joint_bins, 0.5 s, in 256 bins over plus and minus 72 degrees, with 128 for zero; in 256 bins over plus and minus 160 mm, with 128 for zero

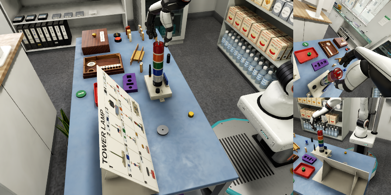R joints 20 2 92 -51 72 37, 572 -275 292, 2 -2 -100, 39 -92 3, 65, tips 21 23 177, 34 109 179, 9 110 178, -14 57 85, -31 57 77. Torso joints 355. Base. Camera 806 457 710, -16 -68 -71, -97 25 -2

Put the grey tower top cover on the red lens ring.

135 121 128 132 132 116 124 128 128 128 128 128 127 128 128 128 128 127 130 128 129 130 128 128 128 128
